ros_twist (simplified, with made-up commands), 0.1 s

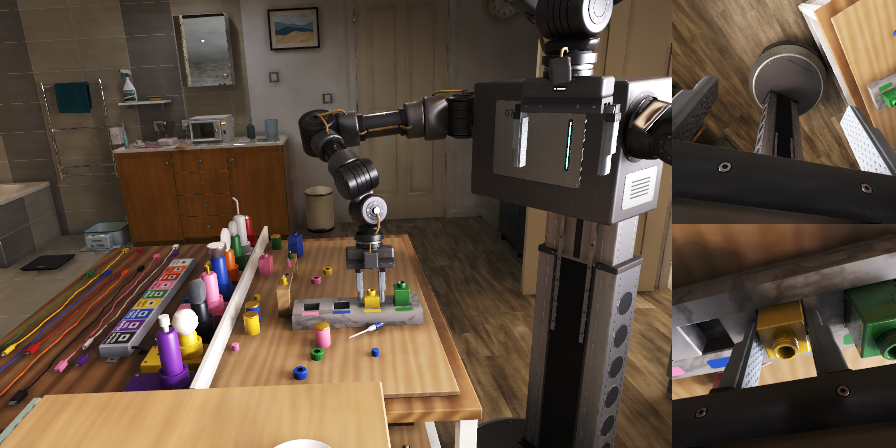R 425 -203 62, 11 17 -98, -84 54 0, 38. L 380 220 433, 0 0 -100, 23 -97 0, 110. Base. Camera 1038 647 580, -50 -81 -30, -84 54 -5

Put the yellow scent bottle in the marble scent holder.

right_twist: {linear: {x: 0.000, y: 0.000, z: 0.000}, angular: {x: 0.02, y: -0.01, z: 0.00}}
right_gripper: {position: 0.048}
left_twist: {linear: {x: 0.000, y: 0.000, z: 0.000}, angular: {x: 0.00, y: 0.00, z: 0.00}}
left_gripper: {position: 0.110}
cmd_vel: {linear: {x: 0.000, y: 0.000}, angular: {z: 0.00}}
